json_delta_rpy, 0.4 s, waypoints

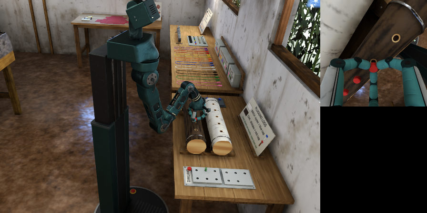R 299 291 147, 0 0 -100, -88 -47 0, 17, tips 0 -17 135, 14 8 135, -14 8 135. Base. Camera 533 -1090 1063, -27 81 -51, 94 35 5

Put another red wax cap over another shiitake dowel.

{"arm": {"position": {"x": -0.8, "y": -0.2, "z": -16.0}, "rotation": {"roll": 0.0, "pitch": -0.1, "yaw": 0.0}, "grip": 0.02, "thumb": {"thumb_x": 0.0, "thumb_y": 4.8, "thumb_z": -2.8}, "index": {"index_x": -8.0, "index_y": -6.0, "index_z": -6.0}, "middle": {"middle_x": 8.0, "middle_y": -6.0, "middle_z": -6.0}}}
